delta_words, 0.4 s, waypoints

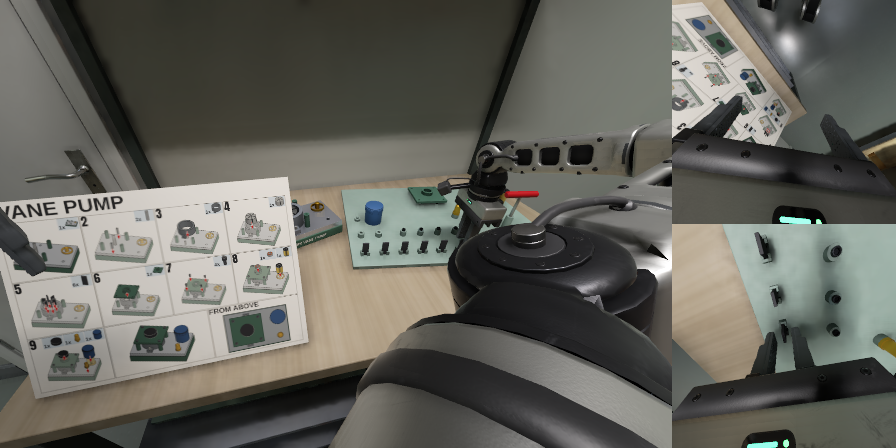R 324 381 465, 0 100 0, -6 0 100, 22. L -309 149 104, 0 100 0, -61 0 -79, 110. Base. Head -52 36. Camera 438, 0 59 81, 100 0 0

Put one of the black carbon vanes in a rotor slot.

R right 0 close 22 L right 0 B500500500 E500500
